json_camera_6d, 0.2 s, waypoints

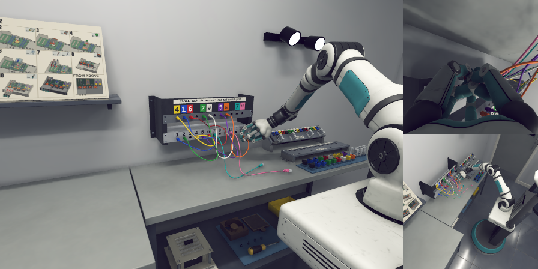R 223 29 1100, -78 54 33, -61 -50 -61, 11, tips 0 5 130, -15 6 112, 7 12 144, -12 18 147, 21 8 88. Base. Camera 1308, 2 -96 -27
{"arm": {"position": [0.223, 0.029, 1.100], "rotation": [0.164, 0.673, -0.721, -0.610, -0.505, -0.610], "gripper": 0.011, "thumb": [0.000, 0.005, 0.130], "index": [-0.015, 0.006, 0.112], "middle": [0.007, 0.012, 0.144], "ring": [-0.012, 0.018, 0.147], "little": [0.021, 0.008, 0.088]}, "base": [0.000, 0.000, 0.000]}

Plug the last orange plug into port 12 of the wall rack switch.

{"arm": {"position": [0.232, 0.034, 1.080], "rotation": [0.120, 0.632, -0.766, -0.665, -0.522, -0.535], "gripper": 0.000, "thumb": [0.000, 0.013, 0.123], "index": [-0.019, 0.006, 0.107], "middle": [0.006, 0.007, 0.142], "ring": [-0.007, 0.008, 0.143], "little": [0.020, 0.006, 0.093]}, "base": [0.000, 0.000, 0.000]}
